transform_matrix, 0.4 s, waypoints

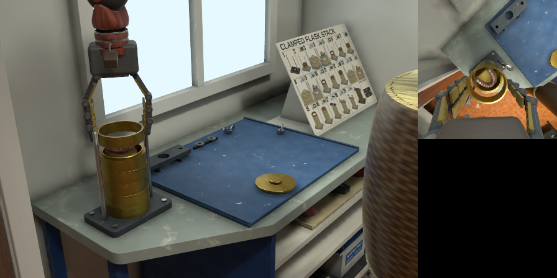R 617 308 201, 1 0 -100, -56 -83 -1, 95. Base. Camera -200 819 568, 68 -63 -38, -69 -73 -3
matrix: 0.832 -0.555 0.007 0.617 -0.555 -0.832 0.003 0.308 0.004 -0.006 -1.000 0.201; gripper: 0.095
base: 0.000 0.000 0.000

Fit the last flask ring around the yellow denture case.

matrix: 0.837 -0.547 0.004 0.617 -0.547 -0.837 -0.003 0.307 0.005 0.000 -1.000 0.202; gripper: 0.085
